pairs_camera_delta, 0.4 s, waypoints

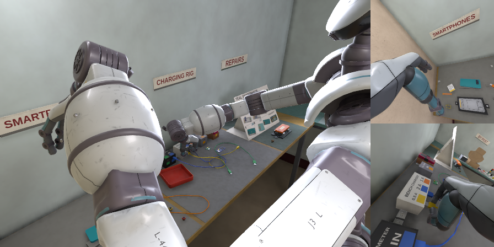R 22 178 1439, -3 85 52, 77 -32 56, 3, tips 24 40 132, 27 71 135, 9 56 79. L -268 66 631, 0 90 44, 95 13 -27, 119, tips 22 14 152, 30 -130 154, 6 -130 154. Base. Camera 825, 0 -90 -44

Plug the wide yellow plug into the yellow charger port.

R: position x=-4 y=-1 z=+4 rotation rx=+0.0 ry=-0.1 rz=+0.0 grip=-3 thumb thumb_x=+2 thumb_y=+10 thumb_z=-4 index index_x=+2 index_y=-10 index_z=-5 middle middle_x=+0 middle_y=-1 middle_z=+1 | L: position x=+0 y=+0 z=+0 | base forward=+0 left=+0 turn_left=+0.0
